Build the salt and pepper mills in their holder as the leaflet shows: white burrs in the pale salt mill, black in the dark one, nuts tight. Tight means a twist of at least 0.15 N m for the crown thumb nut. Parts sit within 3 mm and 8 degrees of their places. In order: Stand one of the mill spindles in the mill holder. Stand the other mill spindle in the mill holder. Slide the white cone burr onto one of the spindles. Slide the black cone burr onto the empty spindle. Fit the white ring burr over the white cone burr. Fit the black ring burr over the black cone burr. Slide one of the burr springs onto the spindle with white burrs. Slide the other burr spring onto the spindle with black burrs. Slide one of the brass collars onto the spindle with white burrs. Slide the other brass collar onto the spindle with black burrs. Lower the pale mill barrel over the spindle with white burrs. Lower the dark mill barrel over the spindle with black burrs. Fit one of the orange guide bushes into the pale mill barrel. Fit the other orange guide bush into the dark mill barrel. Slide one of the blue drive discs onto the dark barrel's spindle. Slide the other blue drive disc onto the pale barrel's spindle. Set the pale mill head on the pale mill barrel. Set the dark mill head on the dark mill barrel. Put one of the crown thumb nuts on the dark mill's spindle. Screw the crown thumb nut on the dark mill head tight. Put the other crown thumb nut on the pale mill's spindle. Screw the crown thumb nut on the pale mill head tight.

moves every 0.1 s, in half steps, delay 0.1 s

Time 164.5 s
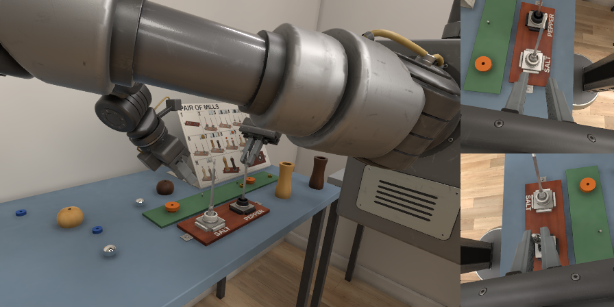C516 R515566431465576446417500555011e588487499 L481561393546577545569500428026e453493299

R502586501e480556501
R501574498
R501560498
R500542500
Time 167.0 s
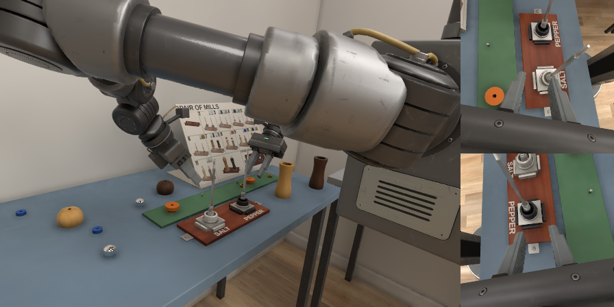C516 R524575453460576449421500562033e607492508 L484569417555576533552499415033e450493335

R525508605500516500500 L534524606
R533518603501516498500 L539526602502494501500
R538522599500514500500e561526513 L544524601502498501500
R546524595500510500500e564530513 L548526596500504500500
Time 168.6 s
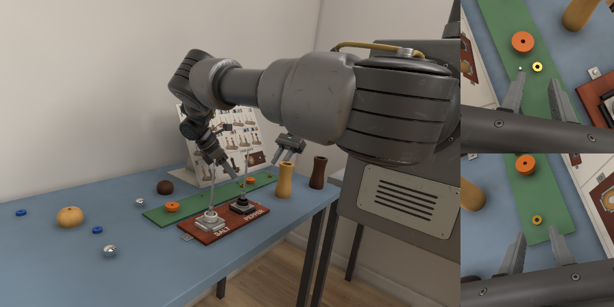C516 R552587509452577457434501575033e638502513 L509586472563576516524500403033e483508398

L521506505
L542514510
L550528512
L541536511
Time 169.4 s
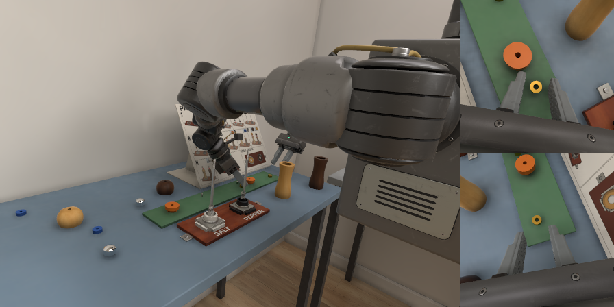C516 R552587509452577457434501575033e638502513 L519595475563576515524500403033e488515401

hold
hold
L500500500500500500477
R500500500
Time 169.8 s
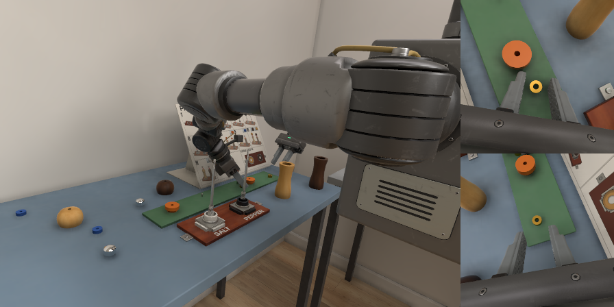C516 R552587509452577457434500575033e638502513 L519595475563576516524500403029e488515401

hold
hold
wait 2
L498476499
L496452495
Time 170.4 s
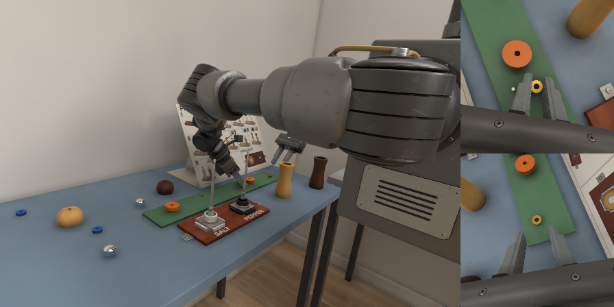C516 R552587509452577457434501575033e638502513 L519595475563576515524500403016e487514401

L486428478
L477422455500502500500
L464422436
L457430424
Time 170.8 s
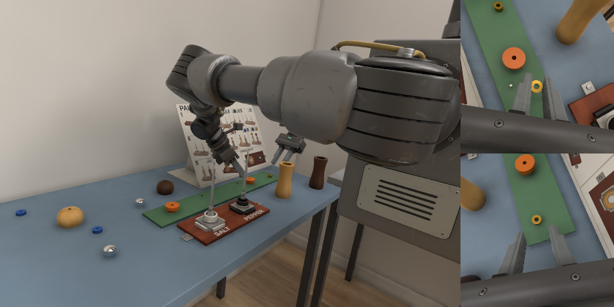C516 R552587509452577457434501575033e638502513 L516581469562577516524501403016e477501392

L451436420
L448440418498500499500
L446446416498498499500
L444448415
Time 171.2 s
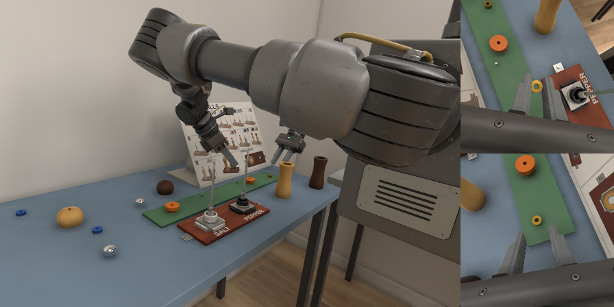C516 R552587509452577457434501575033e638502513 L506568453562577516524501403016e465490375

L441450416498498499500
L441452416498496499500
L444454413500496500500
L448456410500496500500
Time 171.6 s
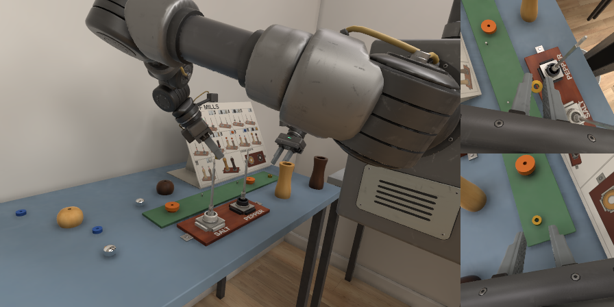C516 R552587509452577457434501575033e638502513 L494558436562577518527500404016e458483356

L458460406
L470466406
L488476416498504499500
L501484428497506501500
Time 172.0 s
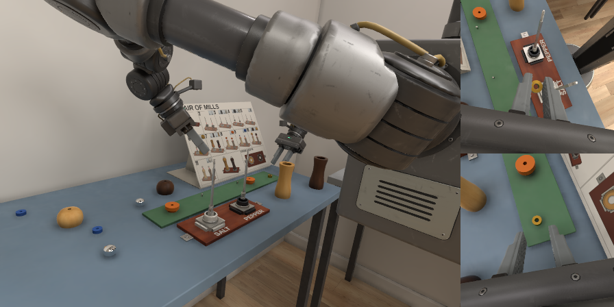C516 R552587509452577457434501575033e638502513 L486550417562576519529501404016e455477337

L508492447497508501500
L509496465500506500500
L507500483
L502500494500502500500
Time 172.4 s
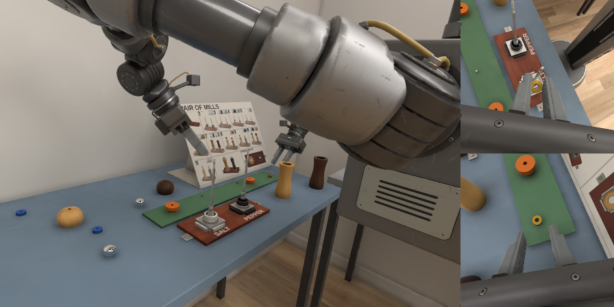C516 R552587509452577457434500575033e638502513 L488549407562577516524500403016e454476331

hold
hold
hold
L519500504
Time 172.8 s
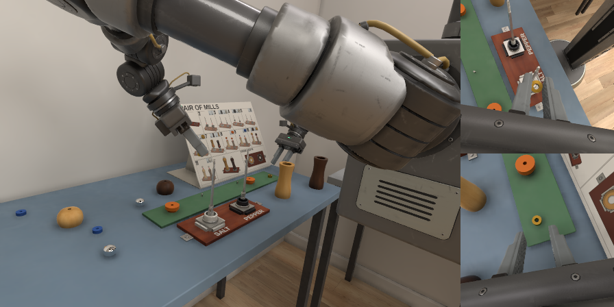C516 R552587509452577457434501575033e638502513 L488549407562577515524500403016e454476331

L536500508
L542502510
L533506508
L521516505
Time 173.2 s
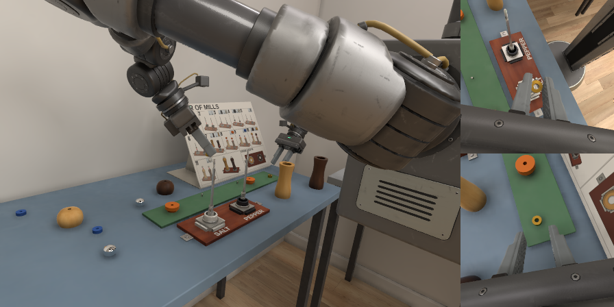C516 R552587509452577457434500575033e638502513 L494549408562577515524500403016e454477333

L507524500
L500534500
L500546500
L500562500
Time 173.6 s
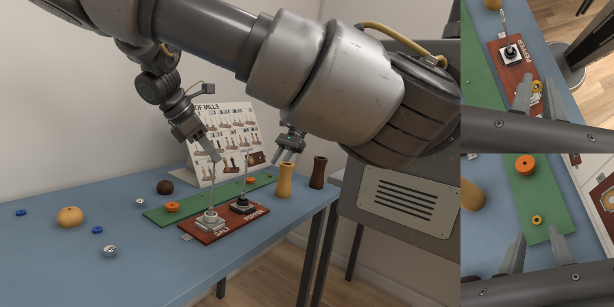C516 R552587509452577457434500575033e638502513 L496555409562577515524500403016e453481335

L500576500
L498580499
L498578499
L500566500
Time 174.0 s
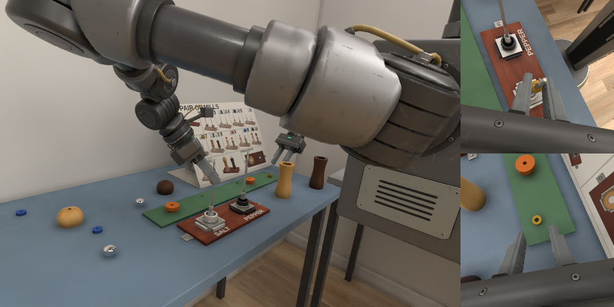C516 R552587509452577457434500575033e638502513 L496570409563577515524500403016e451490338

L500552500e499524516
L500536500
L501524498
L501512498
